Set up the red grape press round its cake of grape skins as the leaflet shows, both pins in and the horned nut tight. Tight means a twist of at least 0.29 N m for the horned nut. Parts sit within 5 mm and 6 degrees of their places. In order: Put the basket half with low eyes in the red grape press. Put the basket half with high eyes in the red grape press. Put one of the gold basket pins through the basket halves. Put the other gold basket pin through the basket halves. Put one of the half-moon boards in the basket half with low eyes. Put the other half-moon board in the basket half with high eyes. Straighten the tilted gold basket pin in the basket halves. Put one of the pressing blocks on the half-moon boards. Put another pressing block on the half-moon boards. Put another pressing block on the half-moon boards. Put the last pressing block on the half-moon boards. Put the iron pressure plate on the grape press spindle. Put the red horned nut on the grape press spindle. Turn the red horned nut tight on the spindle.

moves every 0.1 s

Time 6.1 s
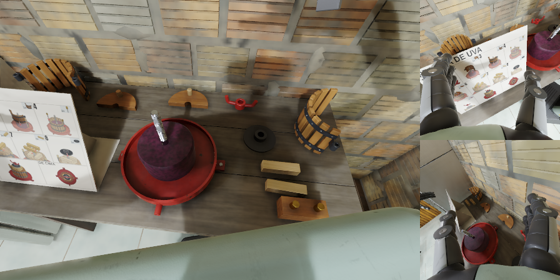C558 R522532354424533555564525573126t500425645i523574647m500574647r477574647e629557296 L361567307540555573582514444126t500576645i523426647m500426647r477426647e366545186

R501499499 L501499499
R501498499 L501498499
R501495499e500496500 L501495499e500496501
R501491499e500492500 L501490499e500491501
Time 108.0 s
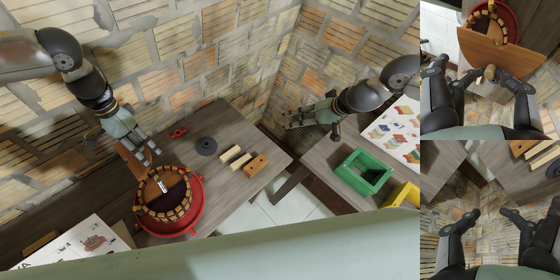C558 R591635361498591542400500494034t500473645i523603629m500525646r477598633e639548276 L445629326520597486426524562013t500516644i523421645m500486646r477416643e378538286

L515505475500524500500e512498511
L515506474500525500500
L514506475500524500500
L514507475499524500500
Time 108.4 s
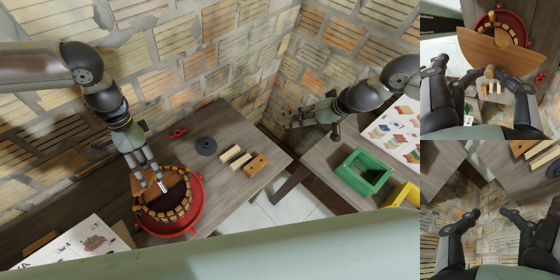C558 R591635361498591542400500494034t500473645i523603629m500525646r477598633e639548276 L451632315513597480454524585013t500516644i523421645m500486646r477416643e383538291

L514507475499524500500e516497514
L514507475500524499500e519489513
L514506476500524499500e520489513
L514507475500524500500e522496515
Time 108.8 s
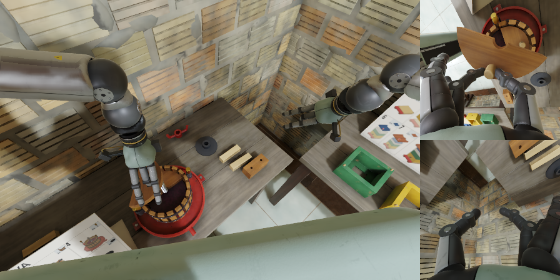C558 R591635361498591542400500494034t500473645i523603629m500525646r477598633e639548276 L458635305505597476488524596013t500516644i523421645m500486646r477416643e391534297

L514507475500524500500e522500515
L514508475500524500500e526501516
L514509475500524500500
L513512479500524499500
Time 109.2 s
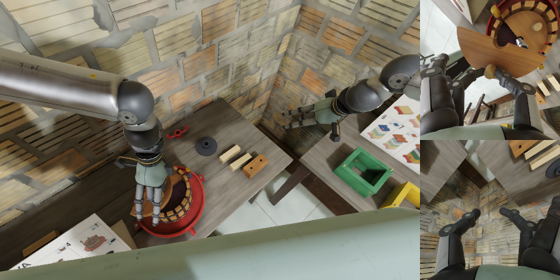C558 R591636361498591542400500494034t500473645i523603629m500525646r477598633e639548276 L464640294496597476524524594013t500516644i523421645m500486646r477416643e401535304

L511517483500524499500
L509526492500524500500
L505537504500522500500
L501540512500517500500
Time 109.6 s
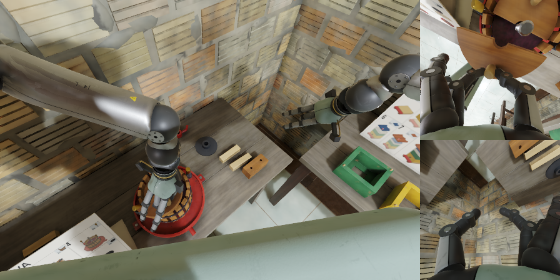C558 R591636361498591542400500494034t500473645i523603629m500525646r477598633e639548276 L467653294488597478554525580013t500516644i523421645m500486646r477416643e413542310

L498535515501512500500
L497523512501507499500
L498509504
hold
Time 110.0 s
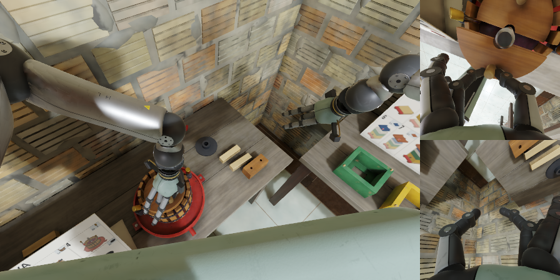C558 R591636360498591542400500494034t500473645i523603629m500525646r477598633e639548276 L467662298486597480561524575013t500516644i523421645m500486646r477416643e418549311

hold
hold
L498503504502501500500
L496509507502501499500
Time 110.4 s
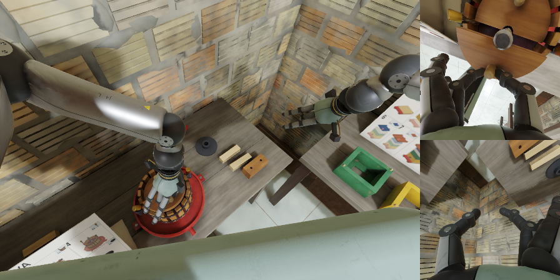C558 R591636361497591542400500494034t500473645i523603629m500525646r477598633e639548276 L466663299486597481562523575013t500516644i523421645m500486646r477416643e417549311

L496512506502501499500
L497513503
L499515500
L500517499
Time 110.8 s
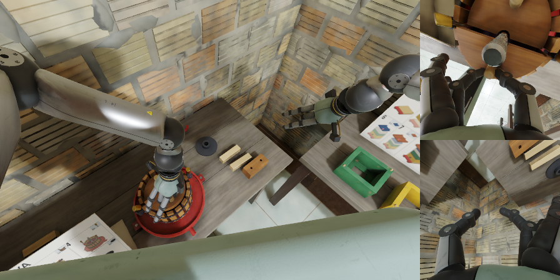C558 R591636361498591542400500494034t500473645i523603629m500525646r477598633e639548276 L466670301487598483563522575013t500516644i523421645m500486646r477416643e418553311

L499516499
L499514499
L499508499
hold
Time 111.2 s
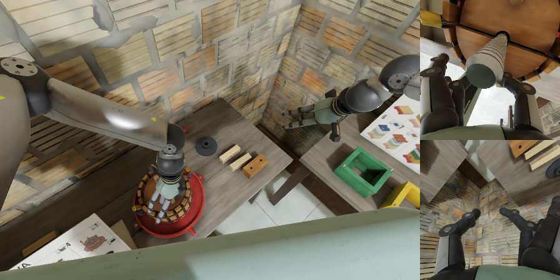C558 R591636361498591542400500494034t500473645i523603629m500525646r477598633e639548276 L466675301487598483563522575013t500516644i523421645m500486646r477416643e419558311

hold
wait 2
L499500499
L499500500
hold
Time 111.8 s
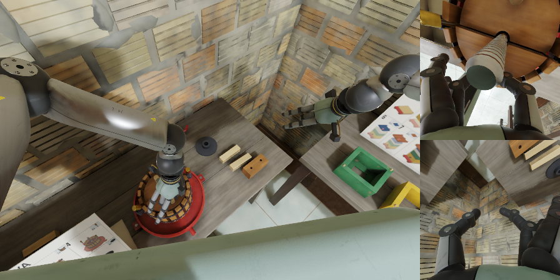C558 R591636361498591542400500494034t500473645i523603629m500525646r477598633e639548276 L466675301487598483563522575013t500516644i523421645m500486646r477416643e419558311

L499499499
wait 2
L499502499501500499500
L499504498
L499505498501500499500
